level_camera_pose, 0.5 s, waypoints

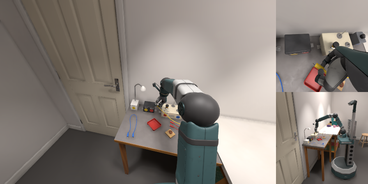R 151 514 566, -53 83 -19, 71 55 44, 0, tips 18 35 105, 19 56 108, 6 45 62. Base. Camera 664, 0 54 84, 100 0 0
R538628391447583481571555544000t500500500i500500500m500500500 B500500500

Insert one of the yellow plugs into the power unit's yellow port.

R520646403439570537576565503000t503515492i503486491
